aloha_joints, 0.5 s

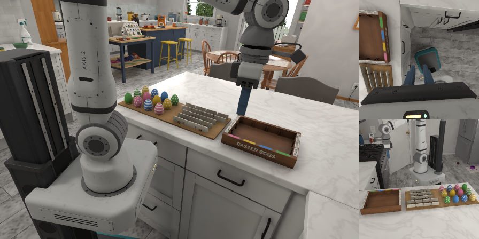R joints -9 -5 113 0 72 23, 422 58 258, 0 -1 -100, -23 -97 1, 20. Torso joints 508. Base. Camera 322 -434 475, -11 87 -48, 99 16 6
[-0.164, -0.086, 1.973, -0.007, 1.257, 0.402, 0.18, 0.508, 0.000, 0.000, 0.000]

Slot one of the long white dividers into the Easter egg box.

[-0.485, 0.013, 1.968, -0.004, 1.161, 0.771, 0.18, 0.508, 0.000, 0.000, 0.000]
